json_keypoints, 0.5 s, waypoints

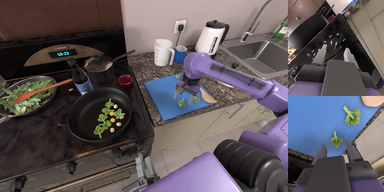R 380 -377 968, 0 1 -100, -83 -56 -1, 61. L 238 -90 848, 99 -17 0, -11 -63 -77, 56. Base. Head -26 50. Camera 119 -34 1445, 58 -28 -77, -44 -90 0
{"right": {"points": [379.4, -378.3, 1087.7, 413.4, -354.6, 967.9, 345.8, -399.9, 967.4]}, "left": {"points": [119.7, -69.8, 848.2, 233.8, -114.1, 818.9, 242.1, -66.1, 877.2]}, "base": [0.0, 0.0, 0.000], "head": [-0.452, 0.872]}

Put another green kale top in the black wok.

{"right": {"points": [379.1, -379.0, 1077.3, 412.8, -356.0, 957.3, 345.1, -401.2, 957.2]}, "left": {"points": [119.8, -69.4, 848.3, 233.9, -113.7, 819.0, 242.2, -65.6, 877.3]}, "base": [0.1, 0.0, 0.000], "head": [-0.451, 0.871]}
